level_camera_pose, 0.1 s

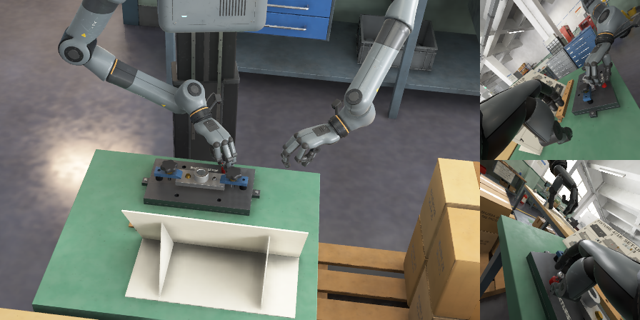R 18 1294 1434, 18 95 -27, 56 -33 -76, 27, tips 16 25 123, 25 69 125, 6 69 125, -13 40 66. L 213 1202 1347, -32 94 -13, 87 34 35, 45, tips 17 -16 123, 26 -77 125, 6 -77 125, -13 -40 67. Base. Camera 1350, 3 67 74, 100 -5 0
R505824609518595473556467424027t500500500i500500500m500500500r500500500 L553801587468594487587534535045t500500500i500500500m500500500r500500500 B500500500

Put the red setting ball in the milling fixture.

R504820609518595473556467424027 L553800587r500500499
